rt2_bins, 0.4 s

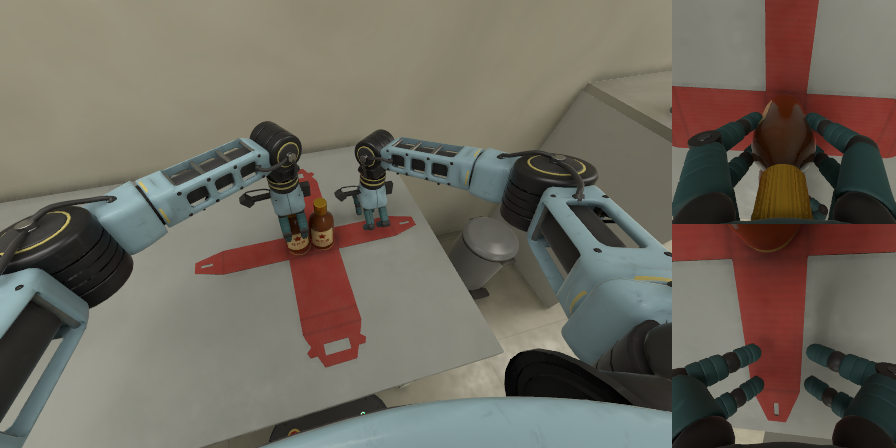R 537 -220 822, -10 0 -99, 99 0 -10, 39, tips 18 -28 113, 19 28 112, -19 28 112, -19 -28 112. L 520 -19 892, -1 -1 -100, 100 5 -1, 43, tips 19 29 130, 19 -30 131, -19 -31 131, -19 31 131. Base. Camera 128 -20 1393, 59 -15 -79, -25 -97 0

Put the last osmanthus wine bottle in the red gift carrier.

0 128 128 128 128 128 128 165 128 128 128 128 128 128 128 128 128 128 128 128 129 127 118 129 126 121 191 128 128 128 128 128 128 128 128 128 128 128 128 128 128 128
